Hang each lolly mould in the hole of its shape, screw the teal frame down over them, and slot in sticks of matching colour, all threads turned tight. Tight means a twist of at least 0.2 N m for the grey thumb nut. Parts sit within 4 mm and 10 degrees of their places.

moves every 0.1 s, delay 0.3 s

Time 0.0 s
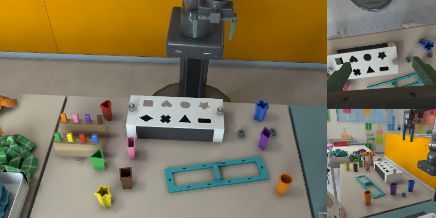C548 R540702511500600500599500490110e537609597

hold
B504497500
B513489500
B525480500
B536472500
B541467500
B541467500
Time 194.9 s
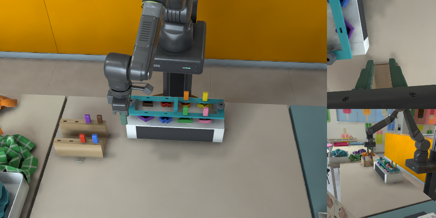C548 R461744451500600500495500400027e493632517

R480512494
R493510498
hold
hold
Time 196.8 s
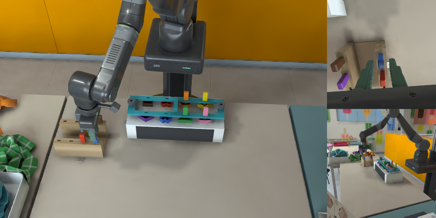C548 R441758444500600500495500400027e482644506

hold
hold
R501499501500499500481
hold
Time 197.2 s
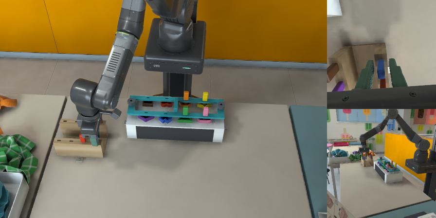C548 R441762444500600500495500400027e482646505

hold
hold
hold
hold
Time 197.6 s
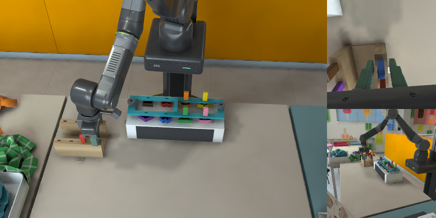C548 R441762444500600500496500400011e482646505

R500499501500501500496
R500499501500501500504
hold
hold
hold
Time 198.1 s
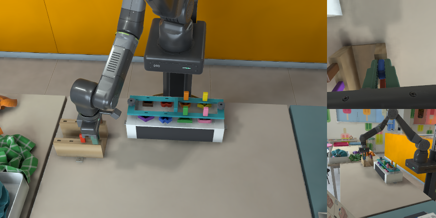C548 R441762444500600500495500400011e482646505

hold
R501499501
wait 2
R501491501
R501482501
R501471501
R501463501
R501458500
R503461501
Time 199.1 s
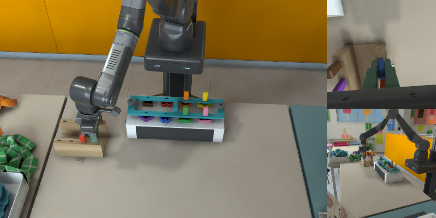C548 R441755445500600500495500400011e483642508

R516470508
R531478515
R544486521
R551493525
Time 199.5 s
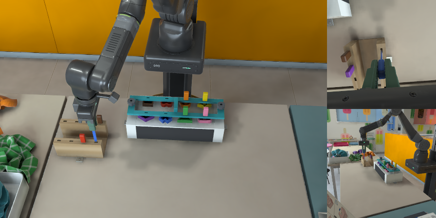C548 R442740445500600500495500400011e487635515

R554498526
R554499526
R554499526
R554499526
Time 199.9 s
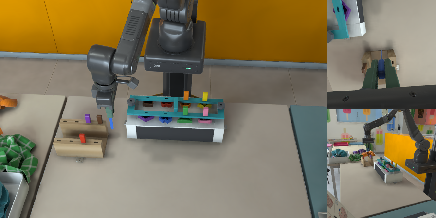C548 R462735454500600500495500400011e498625525

R551500525500501499500
R546500523
R533500517
R520499511
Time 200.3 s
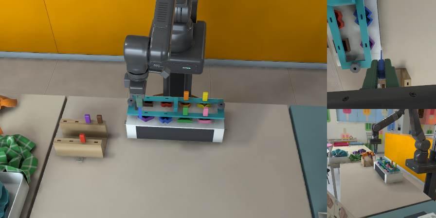C548 R485735466500600500495500400011e508618536

R509499505
R503499502500500500500
hold
hold
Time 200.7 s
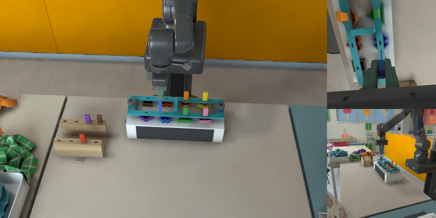C548 R498735473500600500494500400011e512616541

hold
hold
R499500500
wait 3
R504501501500500499500
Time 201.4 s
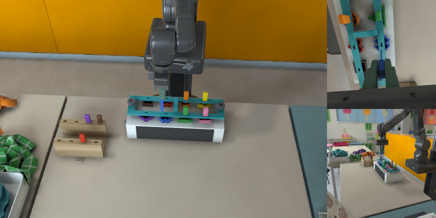C548 R498736472500600500494500400011e512616541

R508503500
R507504500499499498500
R505505501
R502505501500500499500
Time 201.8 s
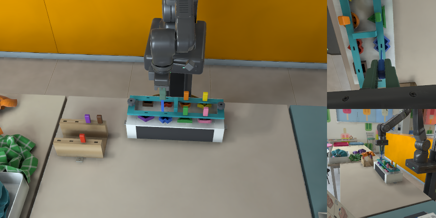C548 R500737472501600500494500400011e513617540

R501505501
hold
hold
hold
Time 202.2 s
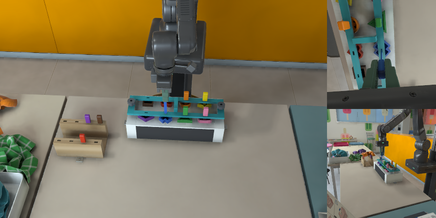C548 R501739472503600500495500400011e513617539

R500506501
R500514501
R500522501
R500526501
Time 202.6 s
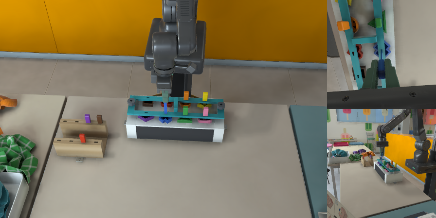C548 R501741472503600500495500400011e513617538

R500525501
R500520501
R500514501
R499509501
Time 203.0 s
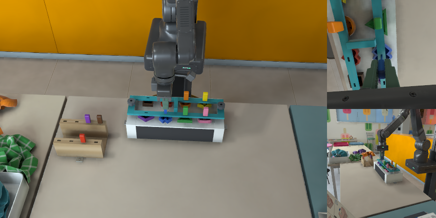C548 R501751472503600500495500400011e513621531

R499504501
R499501501
hold
hold
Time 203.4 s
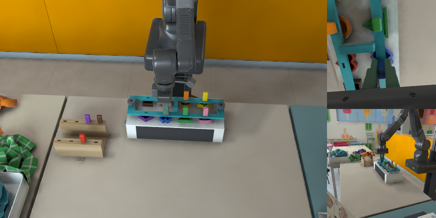C548 R501755472503600500495500400011e513623527

R499500501500500500512
hold
hold
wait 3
R500495501
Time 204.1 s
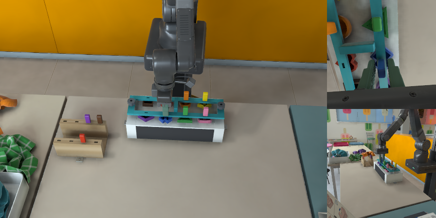C548 R501755472503600500495500400023e513623527

R500487501
R499475501
R498464500
R489467497500500501504
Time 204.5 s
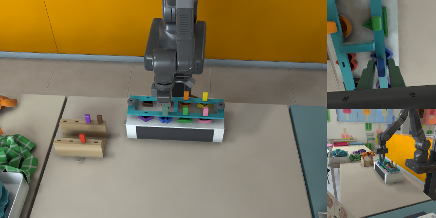C548 R501753472503600500495500400023e513622529

R476481492
R462493486
R450499482
R443500480
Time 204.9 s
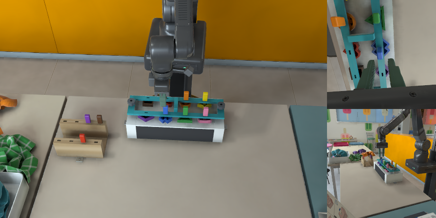C548 R496740470502600499495500400023e511619536

R440500479500500501500
R440500479
R441500479
R441499479500500501500
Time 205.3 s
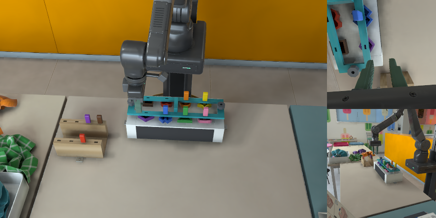C548 R472740461502600500495500400027e500624527

R441499480500500502500
R445506481
R452517483
R466523488
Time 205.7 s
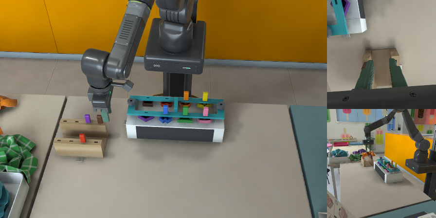C548 R446740451501600501495501400027e487633517

R484522495
R497514499
hold
R502500501
